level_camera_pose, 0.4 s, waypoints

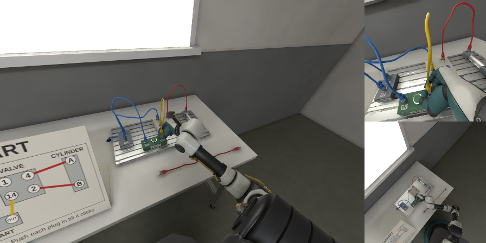R -84 501 477, -72 69 -8, -4 7 100, 0, tips 19 37 106, 19 57 107, 6 45 64, -10 42 58, -22 41 52. Base. Head -41 36. Camera 565, 5 65 76, 100 -7 0
R479625369428569492496507600000t500500500i500500500m500500500r500500500l500500500 B500500500 E500500

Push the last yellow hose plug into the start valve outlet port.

R479626369t499501498i500498499r501499500
